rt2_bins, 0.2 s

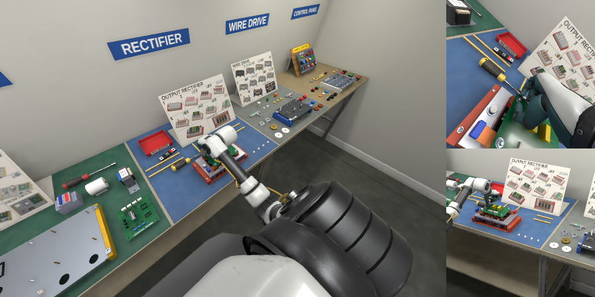R 506 -312 82, 8 2 -100, 99 13 8, 8, tips 18 30 107, 18 63 108, 6 44 74, -10 40 66, -21 39 60. Base. Head -39 48. Camera 51 -55 698, 52 -42 -75, -63 -77 0

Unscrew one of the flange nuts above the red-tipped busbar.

0 127 127 128 127 128 59 236 128 128 128 128 128 128 128 128 128 128 128 128 128 128 128 128 128 128 128 128
